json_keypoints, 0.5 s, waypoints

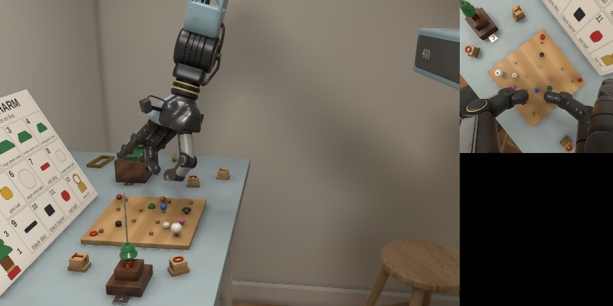R 669 -147 904, 27 24 -93, 71 -71 3, 26, tips 0 -26 158, 30 123 159, 0 23 160, -30 122 159. Base. Camera 482 778 1261, 4 -95 -31, -100 -4 0
{"arm": {"points": [636.6, -175.8, 1015.7, 653.1, -131.1, 903.2, 685.5, -163.5, 904.4], "thumb": [0.0, -25.9, 157.6], "index": [30.3, 122.6, 158.9], "middle": [0.0, 23.3, 160.0], "ring": [-30.3, 122.1, 159.3]}, "base": [0.0, 0.0, 0.000]}

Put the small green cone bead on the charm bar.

{"arm": {"points": [671.2, -177.3, 988.7, 683.2, -153.8, 869.4, 695.7, -198.1, 870.8], "thumb": [0.0, -26.1, 157.4], "index": [30.3, 125.7, 155.9], "middle": [0.0, 23.5, 160.1], "ring": [-30.3, 125.0, 156.6]}}
